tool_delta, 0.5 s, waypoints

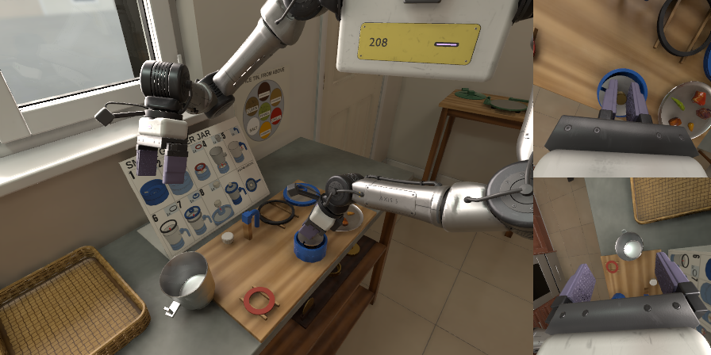R -217 299 501, -14 88 -45, -74 21 64, 94. L 95 552 611, -44 87 20, 42 0 91, 17. Base. Camera 645, -2 53 85, 100 3 0

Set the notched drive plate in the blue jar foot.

R500500500 L488506522500500500483 B500500500
